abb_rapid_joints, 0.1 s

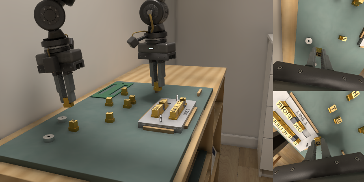R joints 105 4 -116 101 -63 13 -68, 470 -50 90, -5 0 -100, 96 -27 -5, 15. L joints 99 8 -122 55 -72 31 51, 633 182 91, -12 -3 -99, -99 -7 12, 15. Torso joints 741. Base. Camera 165 732 307, 42 -86 -28, -90 -43 -3
T_ROB_R: MoveAbsJ [105.1,4.3,-115.8,101.3,-63.1,13.0,-68.4], vmax, fine, tool0;
T_ROB_R: g_MoveTo 15.1;
T_ROB_L: MoveAbsJ [99.2,7.9,-122.3,54.8,-72.4,31.3,51.5], vmax, fine, tool0;
T_ROB_L: g_MoveTo 15.1;
Set_torso [740.9];
Set_base [0.0,0.0,0.0];

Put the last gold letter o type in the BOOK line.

T_ROB_R: MoveAbsJ [105.4,0.7,-115.2,101.8,-62.1,16.3,-79.2], vmax, fine, tool0;
T_ROB_R: g_MoveTo 0.1;
T_ROB_L: MoveAbsJ [99.2,7.9,-122.3,54.9,-72.4,31.2,51.6], vmax, fine, tool0;
T_ROB_L: g_MoveTo 0.1;
